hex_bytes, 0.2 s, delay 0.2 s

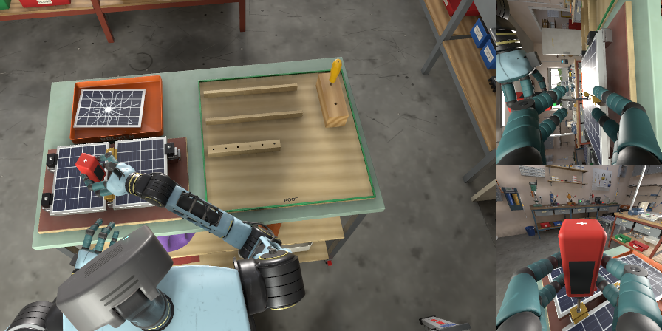R -420 1018 489, -90 24 35, 36 -3 93, 34, tips 19 -24 129, 19 27 131, -19 26 131, -19 -24 130. L -394 1122 359, 26 14 96, -3 99 -13, 36, tips 19 26 131, 19 -26 131, -19 -26 131, -19 27 131. Base. Camera 2145, 1 89 45, 100 -1 0

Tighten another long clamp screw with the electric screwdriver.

800800800800800800D30800800800800800800800800800800800800800800800800800800AE0800800800800800800800800800800800800800800800
